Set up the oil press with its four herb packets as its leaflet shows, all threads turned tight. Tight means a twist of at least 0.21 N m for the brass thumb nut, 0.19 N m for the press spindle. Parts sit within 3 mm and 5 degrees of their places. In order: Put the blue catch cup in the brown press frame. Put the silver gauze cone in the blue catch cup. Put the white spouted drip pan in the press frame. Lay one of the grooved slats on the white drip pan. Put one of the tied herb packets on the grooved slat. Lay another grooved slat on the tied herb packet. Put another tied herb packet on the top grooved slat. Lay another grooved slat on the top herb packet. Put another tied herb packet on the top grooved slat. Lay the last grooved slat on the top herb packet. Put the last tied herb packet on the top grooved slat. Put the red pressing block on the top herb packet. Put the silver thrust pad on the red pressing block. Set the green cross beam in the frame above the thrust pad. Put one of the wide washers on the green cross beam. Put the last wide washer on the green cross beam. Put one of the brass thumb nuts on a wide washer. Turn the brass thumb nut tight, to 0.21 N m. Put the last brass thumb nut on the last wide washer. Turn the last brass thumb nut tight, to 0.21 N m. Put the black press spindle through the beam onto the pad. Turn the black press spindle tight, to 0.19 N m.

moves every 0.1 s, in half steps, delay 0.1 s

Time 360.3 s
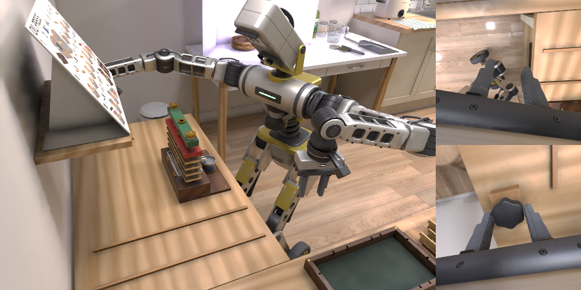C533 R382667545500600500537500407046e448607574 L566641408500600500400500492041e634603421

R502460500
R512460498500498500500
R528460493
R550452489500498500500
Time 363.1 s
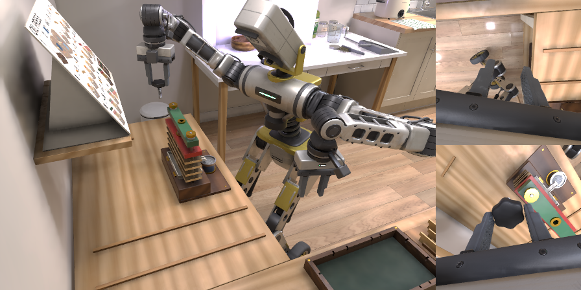C533 R457601495500600500600500492046e463571561 L566641408500600500400500492041e634603421

R527490465498478500500
R529490461500478498500
R541490449500472500500
R552496433500462500500
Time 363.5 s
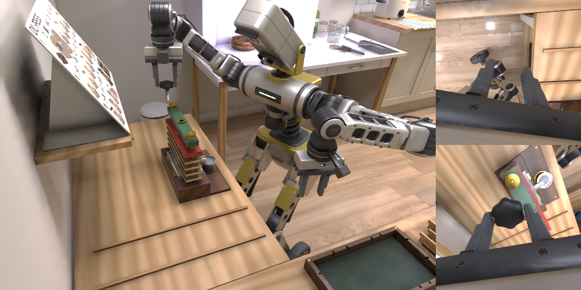C533 R464598486501600500599499511046e466569552 L566640408500600500400500492041e634603421

R554504429500458500500
R541518447500470500500
R523526471498484500500
R508520492
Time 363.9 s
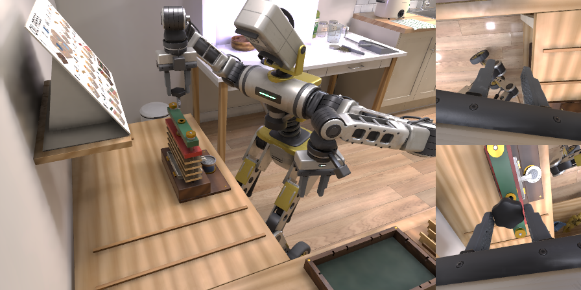C533 R474601473500600501594500535046e469570541 L566641408500600500400500492041e634603421

R502506498
R500500500500500500500
hold
hold
R500510500
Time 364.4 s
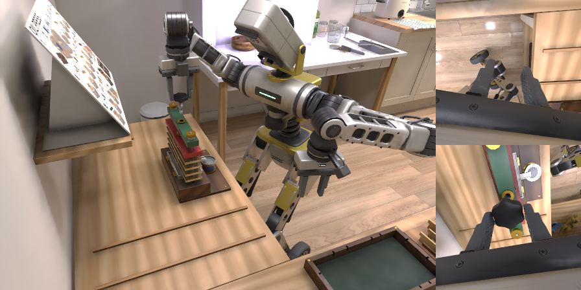C533 R475602473500600500593500537046e468570541 L566641408500600500400500492041e634603421

R502520498498500498500
R500522498
R500518498498500500500
R500512500e498498506
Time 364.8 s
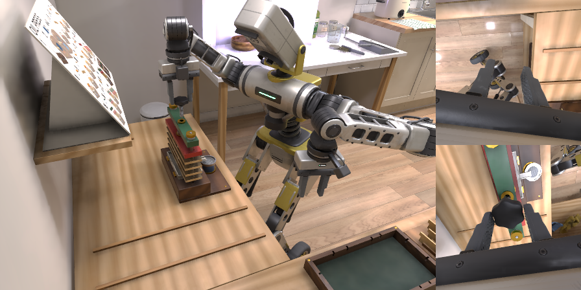C533 R475606472501600499593500537046e467572542 L566641408500600500400500492041e634603421

hold
hold
hold
R500502500
R500504498
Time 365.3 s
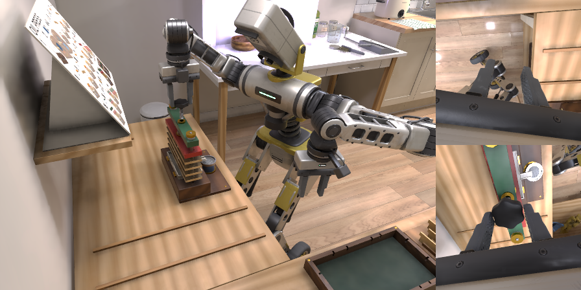C533 R475607472500600499593500537046e467571542 L566641408500600500400500492041e634603421

R500508498
R500510500
R500512500
R500512500
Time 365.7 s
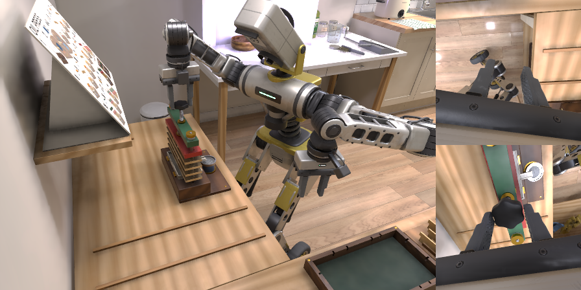C533 R475609472500600499593500537046e466572542 L566641408500600500400500492041e634603421

R502512500
R500510500
R500510500
R500512500
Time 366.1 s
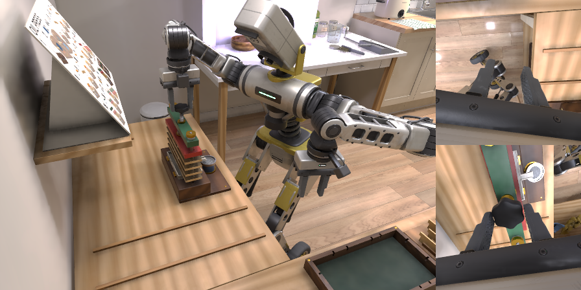C533 R475612472500600499593500537046e465573543 L566641408500600500400500492041e634603421

R500512500
R500508500
R502504500
R502502502498500500500
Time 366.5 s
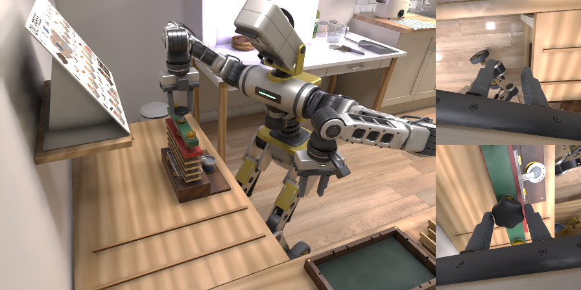C533 R474614472501600499593500537046e465574543 L566641408500600500400500492041e634603421

hold
hold
R500500500
hold
hold
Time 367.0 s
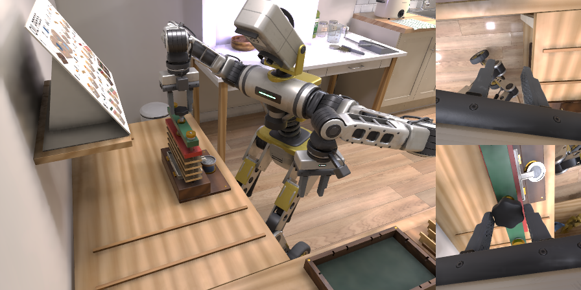C533 R474614472501600498593500537046e464574543 L566641408500600500400500492041e634603421

hold
R502502502502542500504
R502502502502582500500
R502502502502598498500
R502502502502600496500e516480506
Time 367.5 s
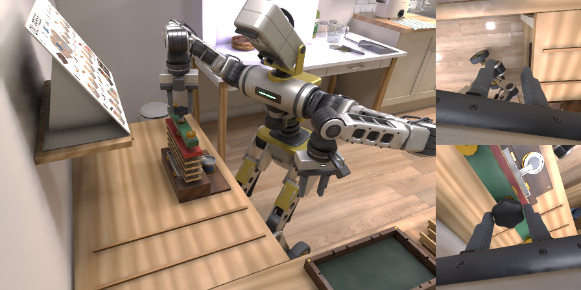C533 R474614472500600498599500490046e466572544 L566641408500600500400500492041e634603421

R502502502502600496500
R502502502500600496500
R504504500500600496500
R504504500500600496500e520478503
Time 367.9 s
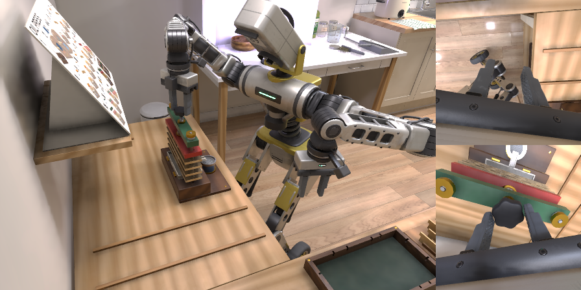C533 R474614472500600498567498425046e469567545 L566641408500600500400500492041e634603421

R504504500502598496500
R504504500500598496500
R504504500500600496500
R504504500500600496500
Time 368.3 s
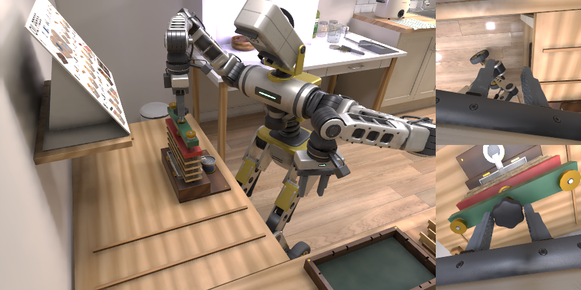C533 R474614472500600498500498400046e474563545 L566641408500600500400500492041e634603421

R504504500500600496500e512488500
R504504500500600496500
R504504498500600496500e502498500
R504504498502596498500
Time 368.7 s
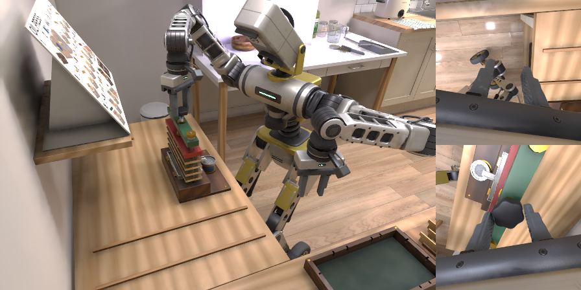C533 R474614473500600498432498426046e476561546 L566640408500600500400500492041e634603421

R502504498502570496500
R502504498502542496512
R504504498502518498500
R502502498504498500500
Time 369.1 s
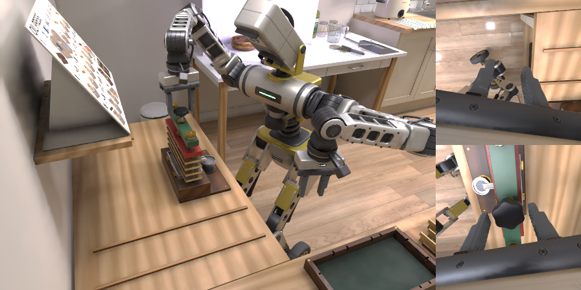C533 R475615472500600499411500455058e478559545 L566641408500600500400500492041e634603421

R502498500502456500500
R500500500500416500500
R498500500500398500500
R500500500500396500500
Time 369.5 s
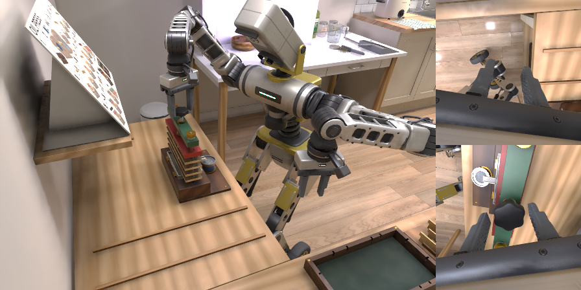C533 R475614472500600500436500423058e476562545 L566640408500600500400500492041e634603421

R500500500500396500500
R500500500500394500500
R500500500500394500500e482518498
R500500500498394500500
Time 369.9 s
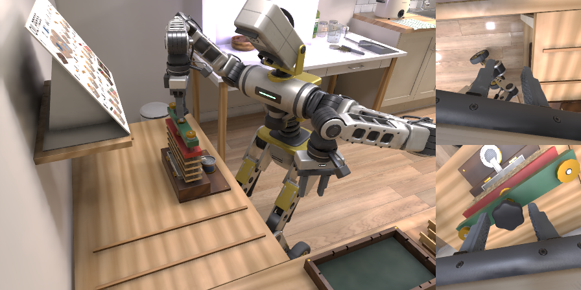C533 R475614472500600500519500402058e469568544 L566640408500600500400500492041e634603421

R500500500498394500500
R498502500500394500500
R500502500500394500500
R502500500500396500500e490516496
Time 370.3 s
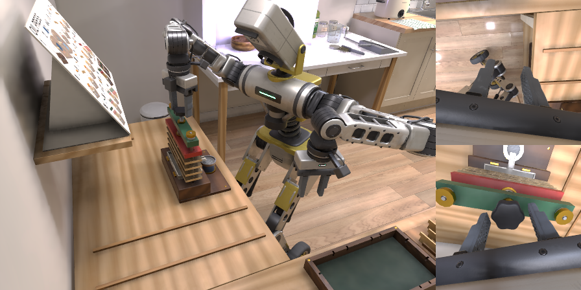C533 R475614472500600500583500445058e465573543 L566641408500600500400500492041e634603421

R500500500500396500500
R500500500500394500500
R500500500500394500500
R500500500500394500500
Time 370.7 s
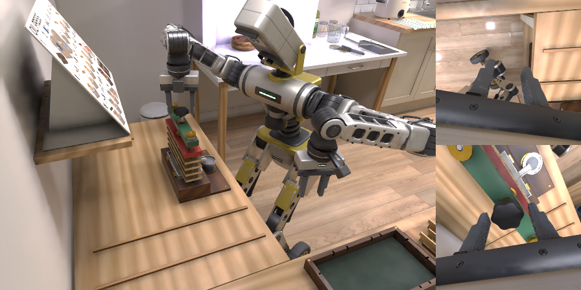C533 R475614472500600500600500510058e464576542 L566641408500600500400500492041e634603421

R500500500500394500500e492516496
R500500500500394500500
R500500500498394500500e494510496
R500500500500394500500e498502502
